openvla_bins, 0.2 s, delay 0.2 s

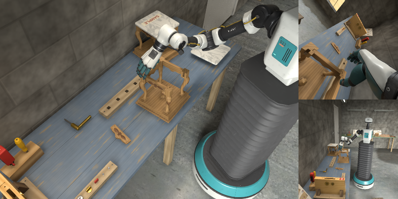R -4 -143 1354, -21 48 85, -58 64 -50, 73, tips 15 3 125, 21 91 126, 4 91 125, -13 92 121, -27 90 109. Base. Camera 1268, 0 -62 -79

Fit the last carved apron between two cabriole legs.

128 128 128 128 128 128 200 128 128 128 128 128 128 128 128 128 128 128 128 128 128 128 128 128 128
